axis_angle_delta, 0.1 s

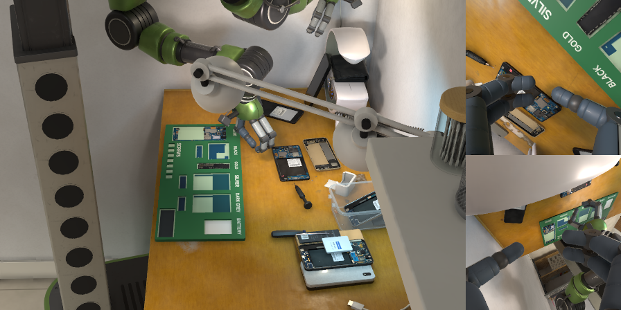R 540 140 242, -46 -21 -86, -27 -89 36, 44, tips 0 -32 130, 12 29 131, -12 30 131. L 344 -46 46, 21 -25 -95, -34 89 -31, 19, tips 0 18 129, 12 -18 131, -12 -17 131. Base. Camera -116 -1398 1054, 23 78 -58, 96 -28 0

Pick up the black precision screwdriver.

right position: 0.0 0.0 -0.1; gripper: 4.5; thumb: 0.0 0.0 0.0; index: 0.0 0.1 -0.1; middle: 0.0 0.0 -0.1
left position: 0.9 -2.0 -0.1; rotation: 0.39 0.02 -0.92 20.1; thumb: 0.0 0.0 0.0; index: 0.0 0.0 0.0; middle: 0.0 0.0 0.0
base: 0.0 0.0 0.0
